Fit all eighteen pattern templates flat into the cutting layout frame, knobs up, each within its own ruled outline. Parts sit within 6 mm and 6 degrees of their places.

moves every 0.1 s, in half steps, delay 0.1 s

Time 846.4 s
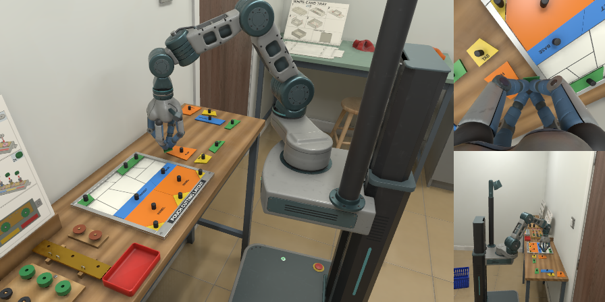C532 R449648487500600500406500534006t500488657i512500657m500513657r487500657e513554503

R397502407500558502500
R399502409500558502500e409548442
R406502416500554502500
R420508430498546502500
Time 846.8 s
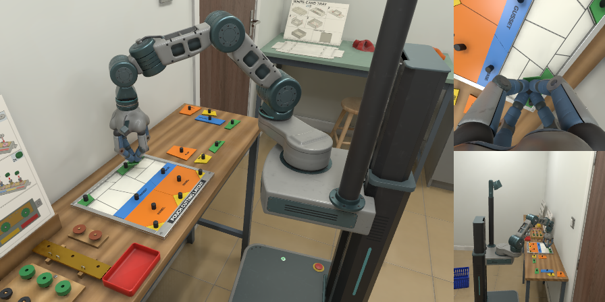C532 R428649468501600501427500569006t500488657i512500657m500513657r487500657e493564491

R441518449498532502500
R466526472500520502500
R487528490
R496522497
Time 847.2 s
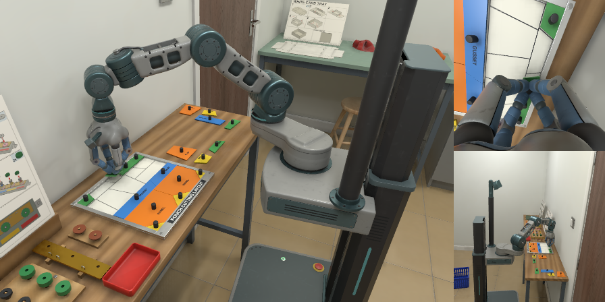C532 R419654461500600500440500580006t500488657i512500657m500513657r487500657e484569485

hold
hold
hold
R500504502
R499508504
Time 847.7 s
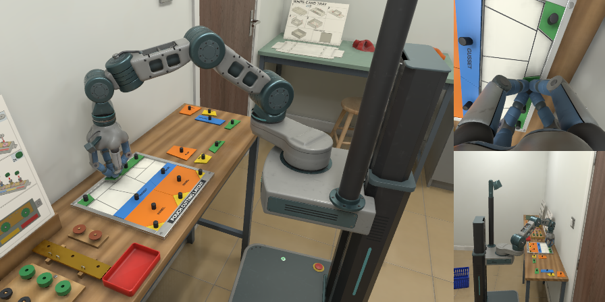C532 R419655461500600500440500580006t500488657i512500657m500513657r487500657e484570485

R498512502
R500512502
R499510506
R498504512t500510495i483500490m500483491r517500491
